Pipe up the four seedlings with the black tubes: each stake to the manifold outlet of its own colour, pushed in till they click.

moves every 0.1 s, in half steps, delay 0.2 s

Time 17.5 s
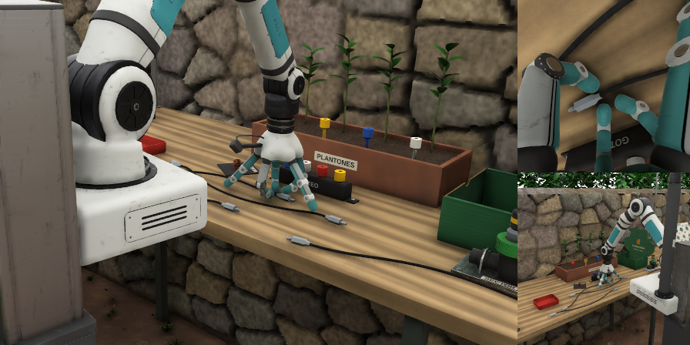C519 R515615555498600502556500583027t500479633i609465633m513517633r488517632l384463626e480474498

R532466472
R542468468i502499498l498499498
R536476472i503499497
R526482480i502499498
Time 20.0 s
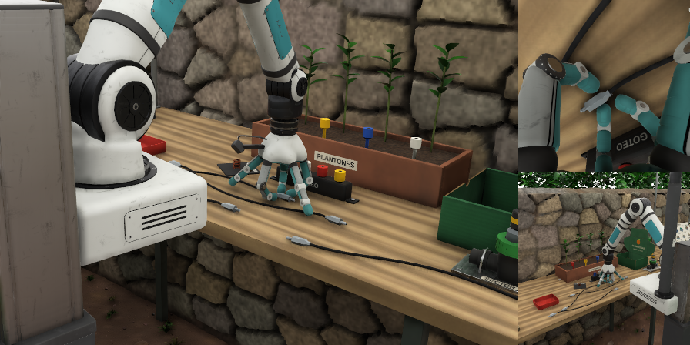C519 R517616553500600500570501572027t500479633i613463629m513517633r488517632l389464631e481475498

hold
Rt500502500m499499500r501499500l499500499
R500500496t500505500m497496500r503496500
R500502496t500505500
Rt500505500m497496500r503496500
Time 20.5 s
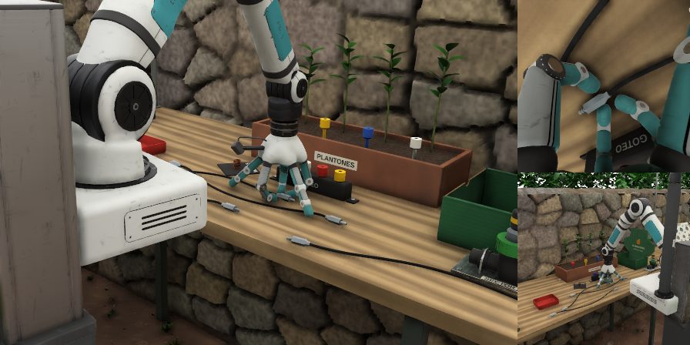C519 R517616553500600500570500572026t500479633i613463629m513517633r488517632l387463629e482475499

Rt500505500m497496500r503496500
Rt500505500m497496500r503496500
Rt500499500m497496500r499500500
Rm497496500
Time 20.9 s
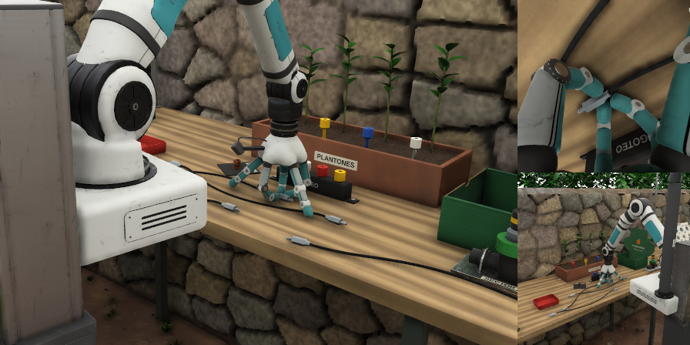C519 R518617553500600500570500572014t500486633i613463629m509512633r491513633l388464631e482475499

Rm497496500
Rt500503499i499500500m499499499r502498499l499499499
R498502496t500510494i497501503m497496495r505493495l501500501
Rt500515489i494502505m494492491r508489491l504501504
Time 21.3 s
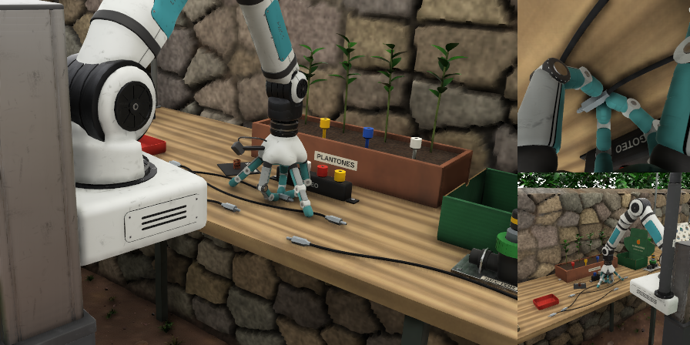C519 R518617553500600500570500572012t500484632i613463629m506508633r491513632l388464631e482475499

Rt500515488i494502505m493490490r508488490l507502506
Ri493502506l507502506
Rt500512490m494491492l506502505
R500498498t500513490i494502505m494491491l507502506
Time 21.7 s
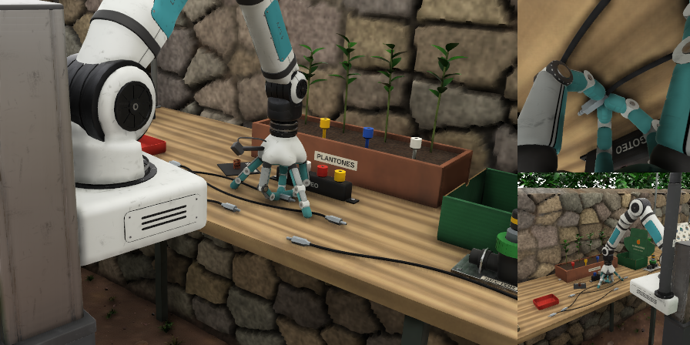C519 R517617553500600500570500572006t500489631i608465633m505507630r493512631l391465633e482475499

R496488496i493502505m494490491l508503506
R492474496504502500500
R490448496510502502500
R494424498516502506500t500513489i495502503m493490491r507488490
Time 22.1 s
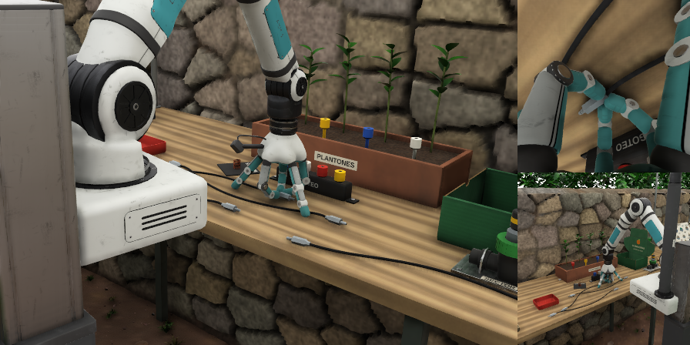C519 R517615553499600500570501571006t500489631i602467638m505507631r494512631l399467639e481475498

R508406508524506516500i494502504
R520402518530508524500
R528410538538508536500i495502503
R526426556542506546500i498501501
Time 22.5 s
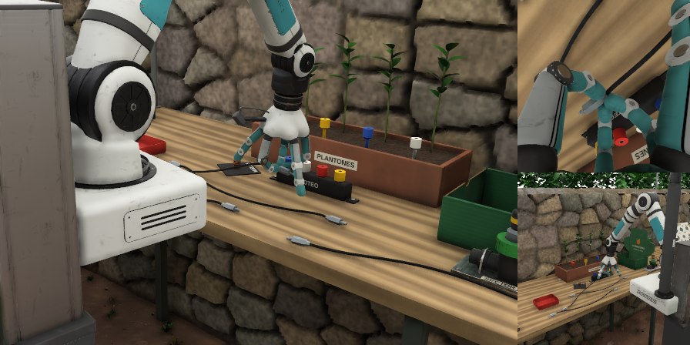C519 R516601554494599511572497569006t500489631i598468641m505507631r494512631l404469643e477467488

R518452576542506552500
R506480586542504554500i499500500
R496508582534502548500
R490528570526500538500i498501501
